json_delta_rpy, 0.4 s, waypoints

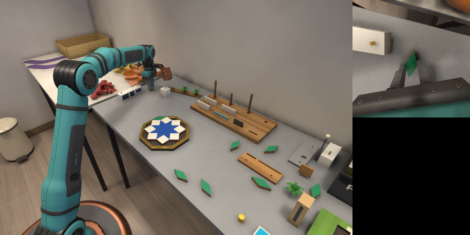R 618 671 25, 0 0 -100, 68 73 0, 28. Base. Camera 387 -508 637, 25 77 -59, 94 -35 -5

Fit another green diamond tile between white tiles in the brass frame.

{"arm": {"position": {"x": 0.8, "y": -15.5, "z": 23.4}, "rotation": {"roll": -0.1, "pitch": 0.1, "yaw": 1.0}, "grip": 0.22}, "base": {"forward": 0.1, "left": -0.1, "turn_left": 0.0}}
